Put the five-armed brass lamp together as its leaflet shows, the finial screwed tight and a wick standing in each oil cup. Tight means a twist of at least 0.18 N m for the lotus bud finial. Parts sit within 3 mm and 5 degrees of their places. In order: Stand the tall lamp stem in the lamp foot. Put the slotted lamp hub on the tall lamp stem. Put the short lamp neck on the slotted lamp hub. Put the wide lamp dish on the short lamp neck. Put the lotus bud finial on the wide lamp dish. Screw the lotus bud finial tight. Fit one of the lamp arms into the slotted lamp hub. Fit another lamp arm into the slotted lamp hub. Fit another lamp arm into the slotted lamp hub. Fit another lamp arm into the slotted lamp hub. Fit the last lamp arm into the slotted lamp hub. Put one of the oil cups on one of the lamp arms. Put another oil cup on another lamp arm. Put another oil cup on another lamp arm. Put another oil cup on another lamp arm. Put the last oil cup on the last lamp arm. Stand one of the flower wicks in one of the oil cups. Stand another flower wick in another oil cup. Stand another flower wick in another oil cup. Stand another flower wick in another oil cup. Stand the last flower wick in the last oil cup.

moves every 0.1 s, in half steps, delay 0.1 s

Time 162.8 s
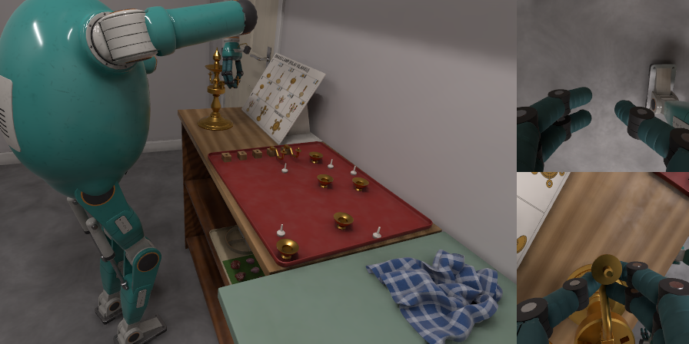C529 R483582561513596475443487419003t500490645i512510646m488509647e488520502 L348727567500600500570500428020t500519646i512482647m488482647e325599583

R501504501501500501500
R499506499501500504500
R500508497
R501508499501500501500
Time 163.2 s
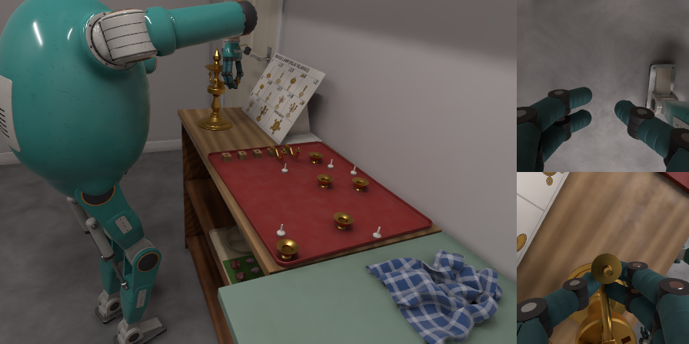C529 R483583561511596476444486419003t500490645i512510646m488509647e488521502 L348727567500600500570500428020t500519646i512482647m488482647e325599583

hold
hold
hold
R500506497499500499500
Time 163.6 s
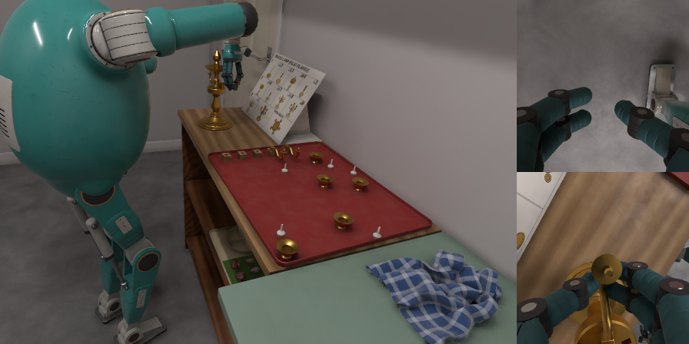C529 R483584561511597477444486418003t500490645i512510646m488509647e489522501 L348727567500600500570500428020t500519646i512482647m488482647e325599583

R500512497497500497500
R500514497
R500510500
R500508500
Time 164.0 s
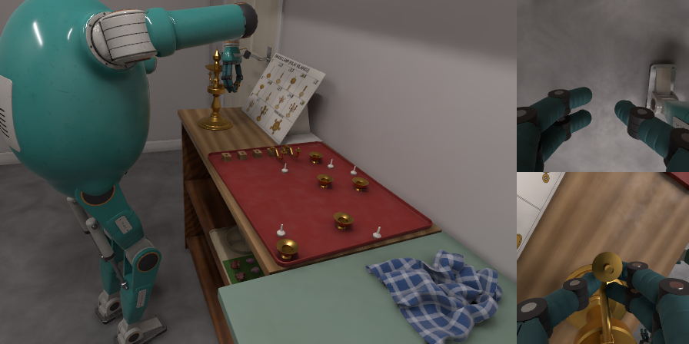C529 R483587561512596475444486419003t500490645i512510646m488509647e489523502 L348727567500600500570500428020t500519646i512482647m488482647e325599583

R501508499t500511495i500491496m500489495
R501506499t500504499i500497499m500496499
Rt500499500i500501500m500501500
Rt500498500i500502500m500502500
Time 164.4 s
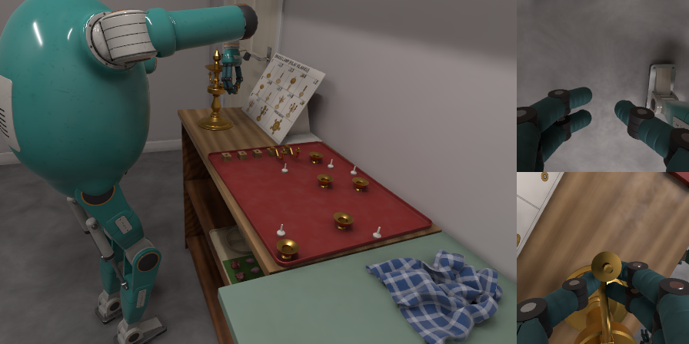C529 R483588561512596475444486419004t500489646i512510647m488510647e489524502 L348727567500600500570500428020t500519646i512482647m488482647e325599583

Rt500497500i500503500m500503500
R500500500t500496500i500504500m500504500
Rt500490499i500509500m500510499
Rt500492499
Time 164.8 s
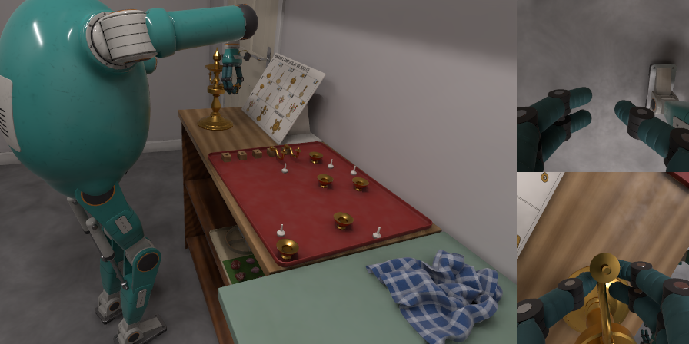C529 R483588561512596475443486419012t500485646i512514647m488513647e489524502 L348727567500600500570500428020t500519646i512482647m488482647e325599583

Rt500495500
hold
Rm500501500
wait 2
R500480500
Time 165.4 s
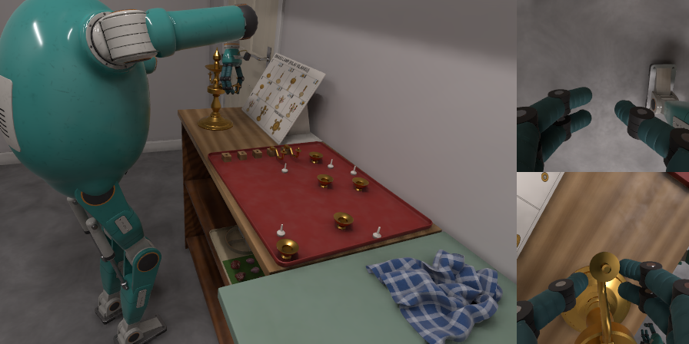C529 R483588561512596475444486419026t500478646i512521647m488521646e489524502 L348727567500600500570500428020t500519646i512482647m488482647e325599583

R500456500t500499500i500501500m500501500
R500430500
R501418499500502500500e492452497
R503428494500504500500
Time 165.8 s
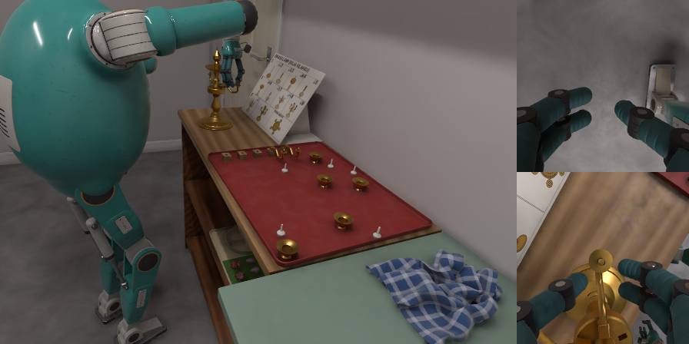C529 R483579561512596475444486419027t500477646i512522647m488522646e488519501 L348727567500600500570500428020t500519646i512482647m488482647e325599583

R509456486500506500500
R521494466499508501500
R537520446499512501500
R547540427499518501500
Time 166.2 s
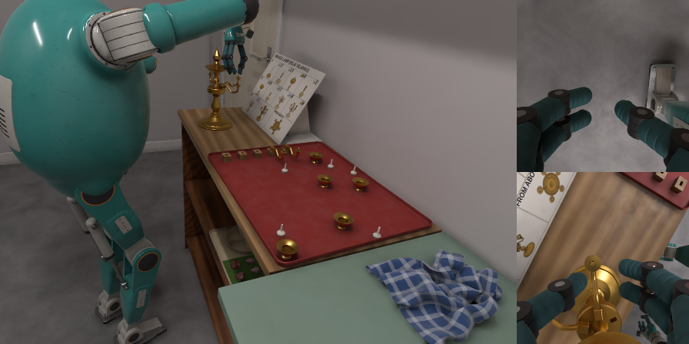C529 R485569557511596475440486421028t500477646i512522647m488522646e490513497 L348727567500600500570500428020t500519646i512482647m488482647e325599583

R554548415501520501500m500499500e551516418
R557550412501522501500e547514413
R557548412500522503500t500501500i500499500e540518415
R556554411498522504500e534522414
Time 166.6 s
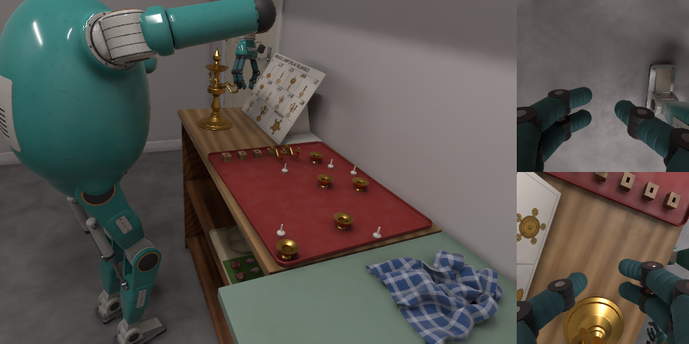C529 R496578540506597475429486431028t500477646i512522647m488521646e501517480 L348727567500600500570500428020t500519646i512482647m488482647e325598582

R557548412500522503500
R557550412500520500500
R557550412500520500500t500501500
R556548411500522503500i500499500m500499500
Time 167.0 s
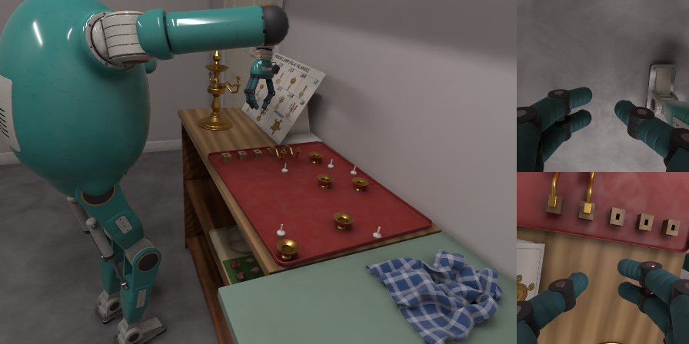C529 R509590520500597474419485443026t500478646i512521647m488521646e507522461 L348727567500600500570500428020t500519646i512482647m488482647e325599582

R557550412500522503500e504512424
R554548415501520501500e500508434
R548542423500518500500
R538530441500512500500
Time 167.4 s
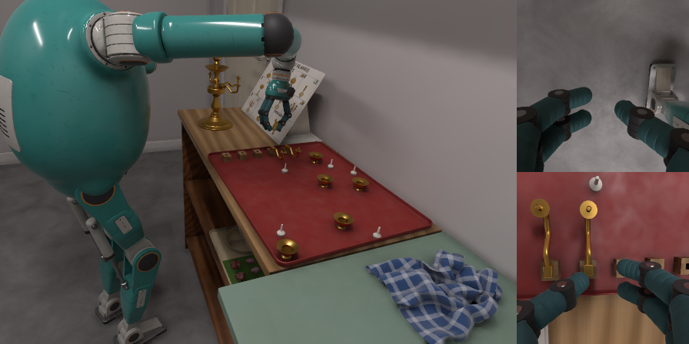C529 R521601500494597475411483457025t500479646i512520647m488520646e509525444 L348727567500600500570500428020t500519646i512482647m488482647e325599583

R525522462500508500500
R512510483
hold
R500500500
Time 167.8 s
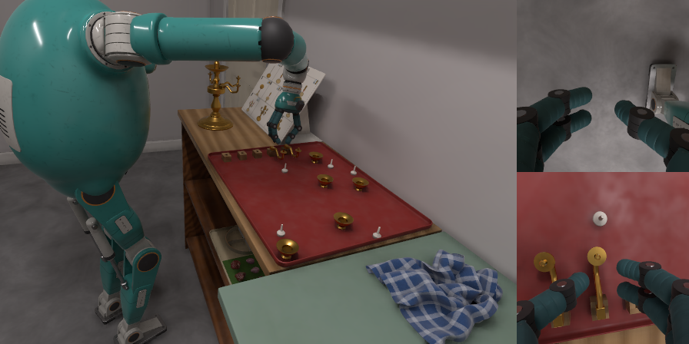C529 R527606491492597476408483463024t500479646i512520647m488520646e508527438 L348727567500600500570500428020t500519646i512482647m488482647e325599582

hold
R500502500
R500518500
R500534503501502501500
R500544503
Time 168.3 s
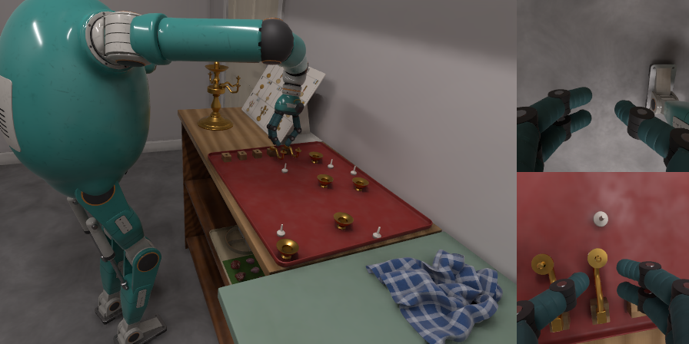C529 R527609491492597475408483464024t500479646i512520647m488520646e508527438 L348727567500600500570500428020t500519646i512482647m488482647e325599582

R500550500500500500500
R500546500
R500536500
R500522500
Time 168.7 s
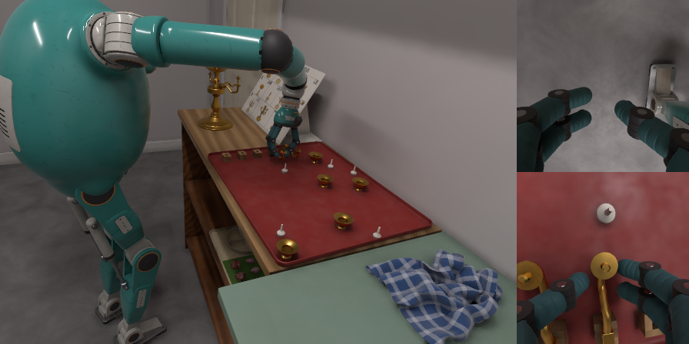C529 R527619491491597476408483464024t500479646i512520647m488520646e509533440 L348727567500600500570500428020t500519646i512482647m488482647e325599582

hold
R500500500
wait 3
R499498501t500505500i500496500m500496500
Ri500495500
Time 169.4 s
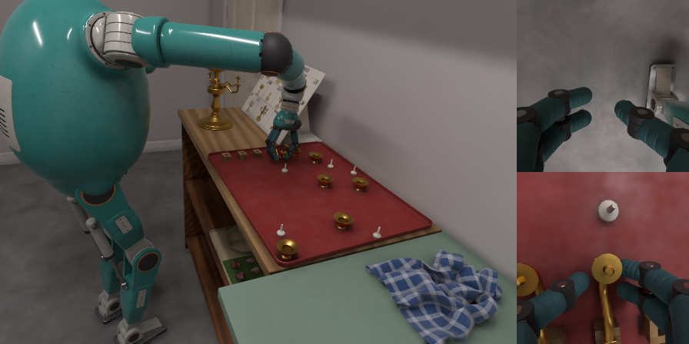C529 R527621491492597476408483464024t500479646i512520647m488520646e509534440 L348727567500600500570500428020t500519646i512482647m488482647e325599582

Rt500505500i500495500m500495500
Rt500505500i500495500m500495500
Rt500505500i500495500m500495500
Rt500505500i500495500m500495500
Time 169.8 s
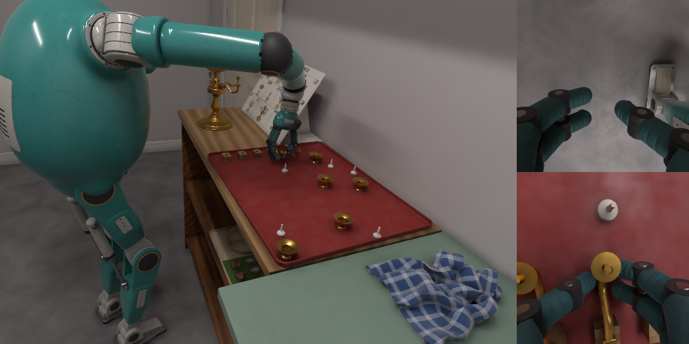C529 R526621491492597476408483464011t500486646i512514647m488514646e509534440 L348727567500600500570500428020t500519646i512482647m488482647e325599582

Rt500505500i500495500m500495500
Rt500501500i500495500m500495500
Rt500504498i500498499m500498499
R500502500504500499500t500510495i500494497m500494497
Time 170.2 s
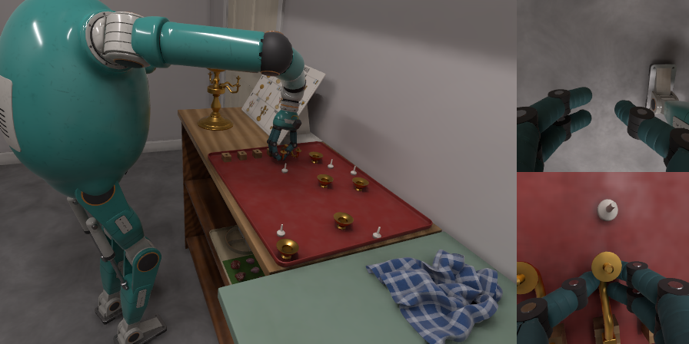C529 R526621492492597476408483464005t500488646i512510647m488511647e509534440 L348727567500600500570500428020t500519646i512482647m488482647e325599582

R501502499507500499500t500516492i500490495m500490495
R501500499508500500500t500516492i500488495m500488495
R500500500507500502500i500488495
R500498500504500502500
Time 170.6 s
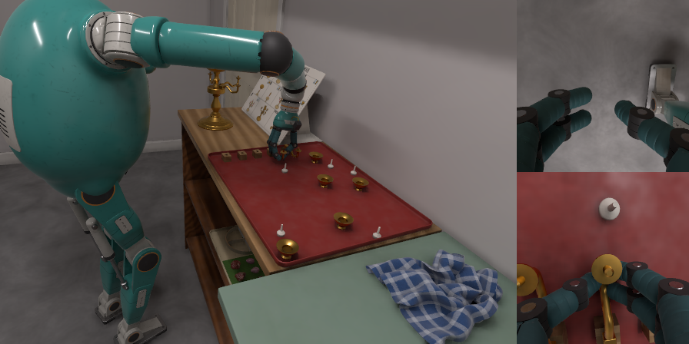C529 R527621491492598481408485463003t500490645i512510646m488510646e509534438 L348727567500600500570500428020t500519646i512482647m488482647e325599582

R500494500
R500492500
R500490500
R500490500e500488500
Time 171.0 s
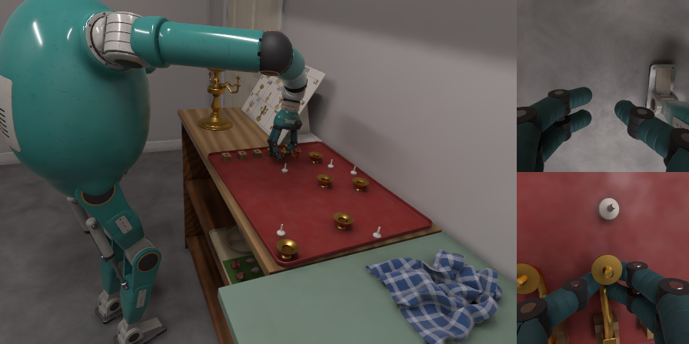C529 R527620491491598482408485463003t500490645i512510646m488510646e509533437 L348727567500600500570500428020t500519646i512482647m488482647e325599582

R500488500
R500488500
R500488500
R500488500
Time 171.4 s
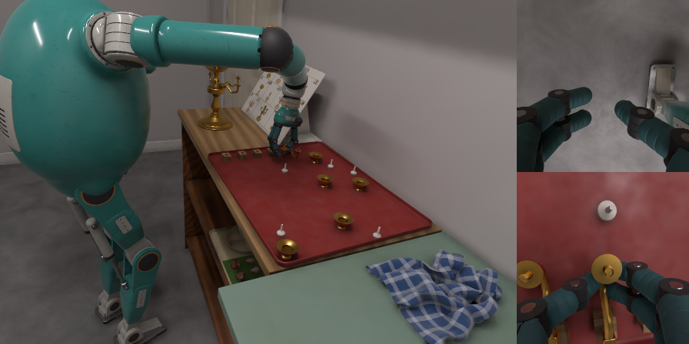C529 R527617491491598482408485463003t500490645i512510646m488510646e508531437 L348727567500600500570500428020t500519646i512482647m488482647e325599583

R500488500
R500488500
R500490500
hold
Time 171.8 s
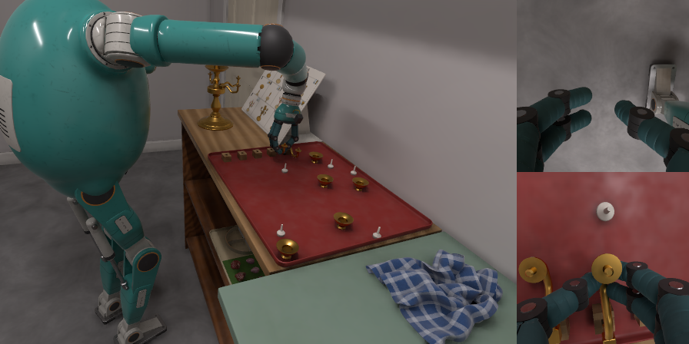C529 R527615491491598482408485463003t500490645i512510646m488510646e508530436 L348727567500600500570500428020t500519646i512482647m488482647e325599583

hold
hold
R486492511499508501500
R467484523497516500500
R445472538499528499500
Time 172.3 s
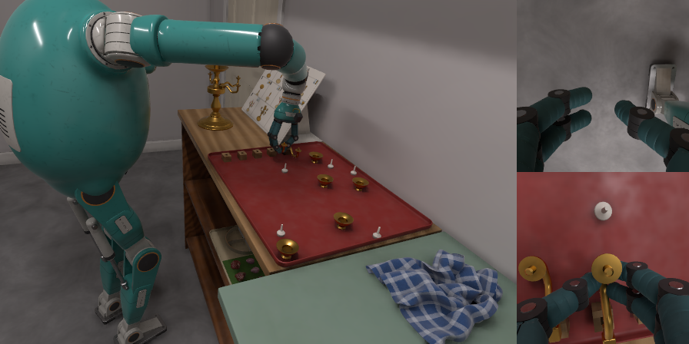C529 R525614492490598482407484465003t500490645i512510646m488510646e508530436 L348727567500600500570500428020t500519646i512482647m488482647e325599583

R428464549497540500500
R417456560497548500500e502482534
R408454566497550500500e502478540
R405452566496552501500e501480541
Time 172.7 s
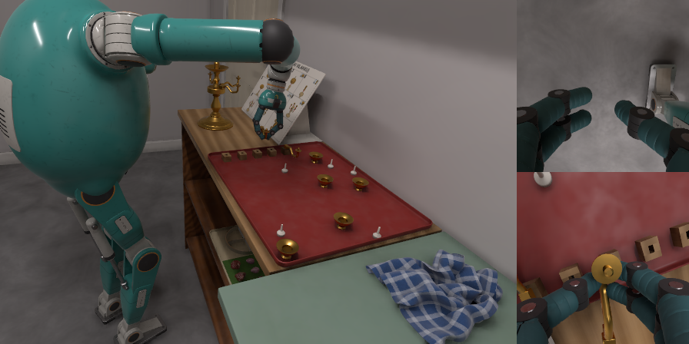C529 R510606503487598483401486493003t500490645i512510646m488510646e509527441 L348727567500600500570500428020t500519646i512482647m488482647e325599583

R407454564497554503500e499484545
R407452564497554503500e498482549
R407454564497552503500e496482554
R407452564497552503500e492480558
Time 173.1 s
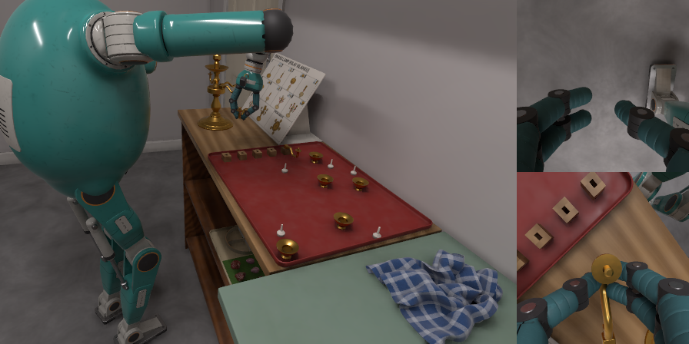C529 R489596517481597487406486532003t500490645i512510646m488510646e509523452 L348727567500600500570500428020t500519646i512482647m488482647e325599583

R405450566497552503500e489476561
R407452564496552504500e484474565
R407456564496554504500
R409458570497554503500
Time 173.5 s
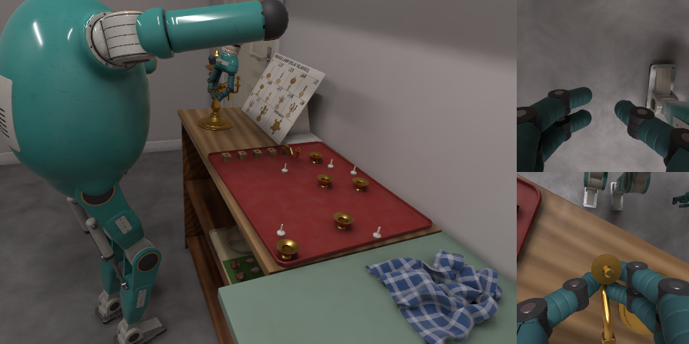C529 R468585532477597493426487566003t500490645i512510646m488510646e506517465 L348727567500600500570500428020t500519646i512482647m488482647e325599583

R411466577497554503500
R415474584498554504500e460476580
R420482590498552504500e454478580
R430492592498550504500e452486580
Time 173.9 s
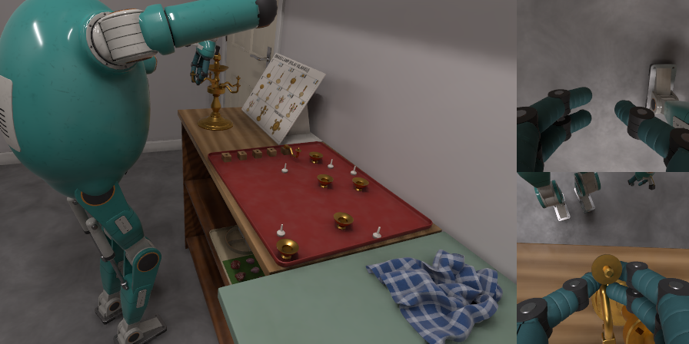C529 R448578549475597501459488590003t500490645i512510646m488510646e499512482 L348727567500600500570500428020t500519646i512482647m488482647e325599583

R442500586498548504500e452494571
R472506572500538503500e464502549
R504510554501526501500e481508526
R530518529500516503500e501514507
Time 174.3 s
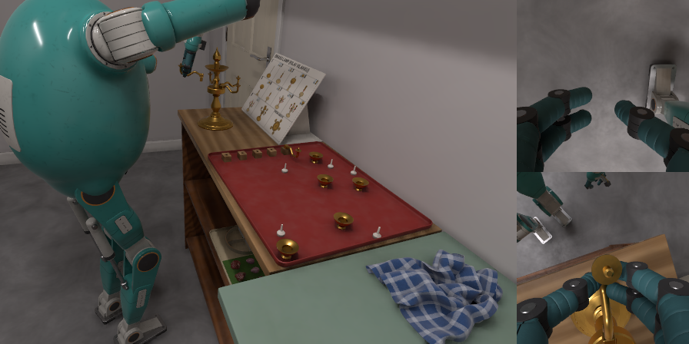C529 R436577568475596509492489599003t500490645i512510646m488510646e488510498 L348727567500600500570500428020t500519646i512482647m488482647e325598583

R539516512
R528506503
R508502500501500499500t500514493i500488494m500488494
hold
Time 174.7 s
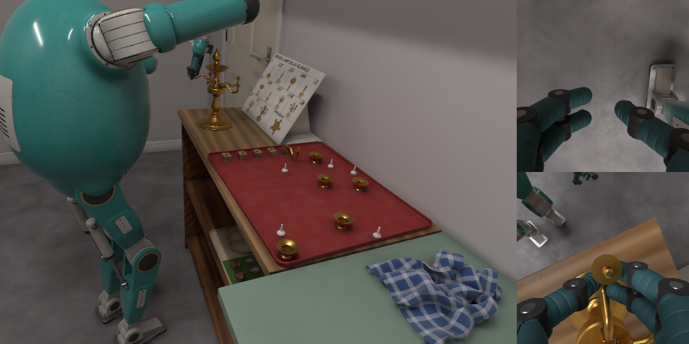C529 R442580572474596511499489599003t500490645i512510646m488510646e489513498 L348727567500600500570500428020t500519646i512482647m488482647e325599583

R500500500
R503500500
R507504499497498500500
R511508497496498501500
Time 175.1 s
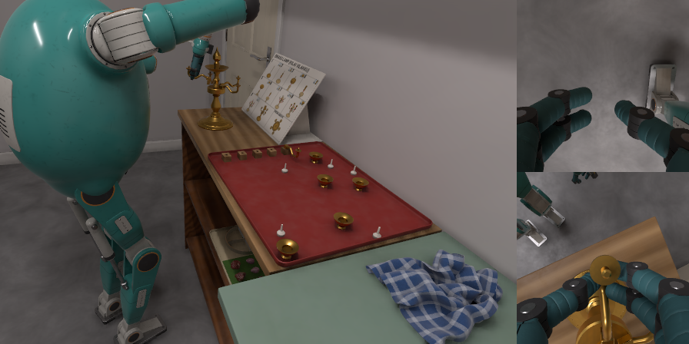C529 R442580572474596511499488599003t500490645i512510646m488509646e489513498 L348727567500600500570500428020t500519646i512482647m488482647e325599583

R507508499496498501500
R503506500
R500504500
R500504497
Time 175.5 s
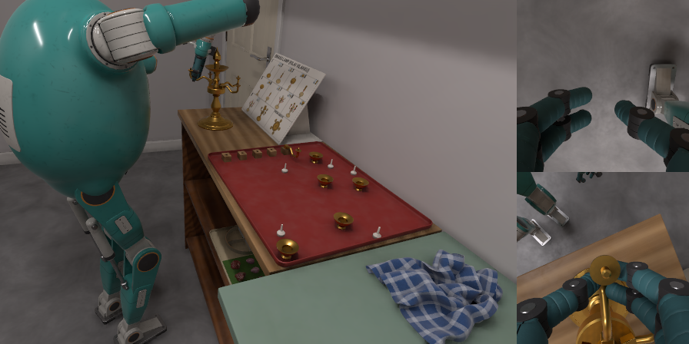C529 R444582572474596508498491600003t500490645i512510646m488509646e489514499 L348727567500600500570500428020t500519646i512482647m488482647e325599583

R500504497
R500504497
R501504499500500497500
R500506500
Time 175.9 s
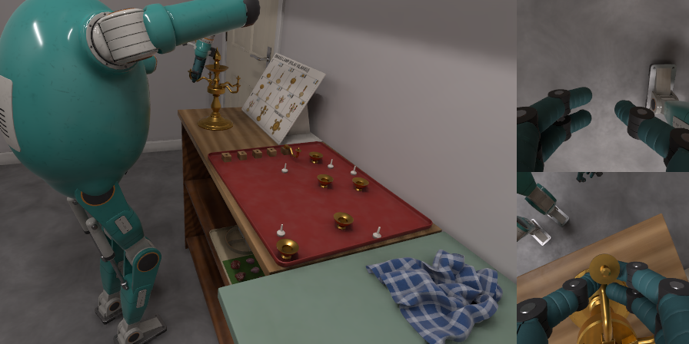C529 R444583571474596508498491600003t500490645i512510646m488510646e490515499 L348727567500600500570500428020t500519646i512482647m488482647e325599583

R499508501500500497500
R499508501
R499504501
hold
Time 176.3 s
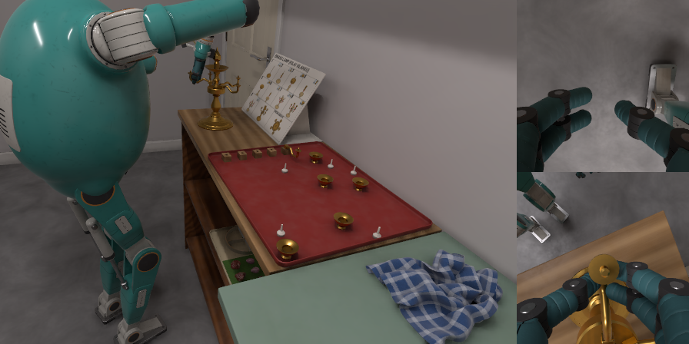C529 R444584571476597508498491600003t500490645i512510646m488510646e489515499 L348727567500600500570500428020t500519646i512482647m488482647e325599583

hold
R497504500
R497510500500502503500
R499512499
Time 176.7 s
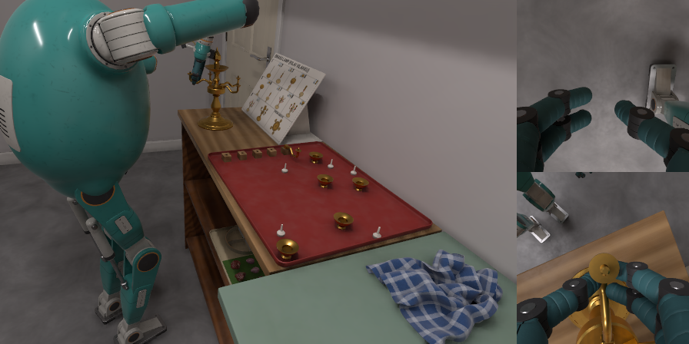C529 R444585571476597508498491600003t500490645i512510646m488510646e489515499 L348727567500600500570500428020t500519646i512482647m488482647e325599583

R499508499499500501500
R499508499
R499508501t500511496i500491497m500491497
R499506501t500504499i500497499m500497499
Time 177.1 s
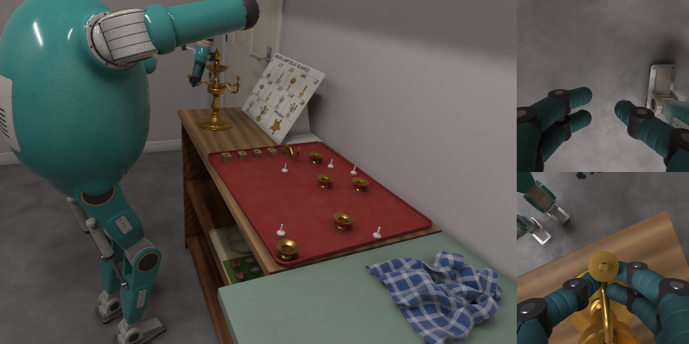C529 R444587571475596507498492600003t500490645i512509646m488510646e489517500 L348727567500600500570500428020t500519646i512482647m488482647e325599583

Rt500499500i500501500m500501500
Rt500498500i500502500m500502500
Rt500497499i500503499m500503499
Rt500496500i500504500m500504500
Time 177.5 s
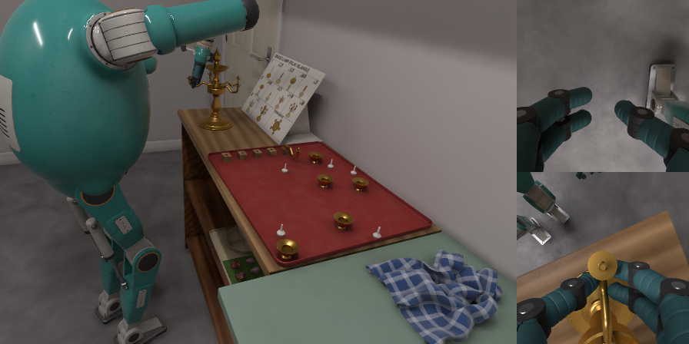C529 R444588571475596507498492600007t500488646i512511646m488512646e489517500 L348727567500600500570500428020t500519646i512482647m488482647e325599583

Rt500491500i500508500m500508501
Ri500508501m500507501
hold
Rm500503500
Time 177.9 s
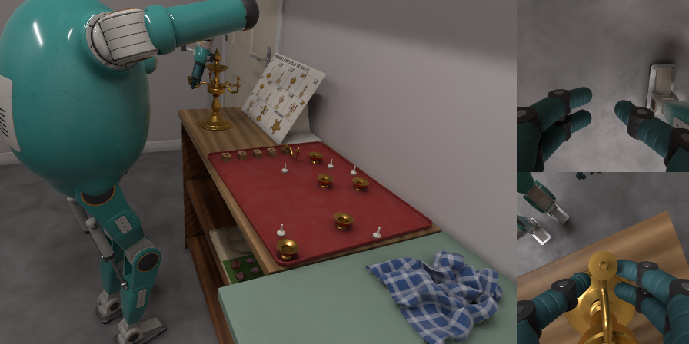C529 R443588571474596508498492600022t500480645i512519646m488519646e489517500 L348727567500600500570500428020t500519646i512482647m488482647e325599583

Rt500499500
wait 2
R500478500t500499500i500501500
R500452497m500501500
R499436493500498500500t500499500i500501500e497462489
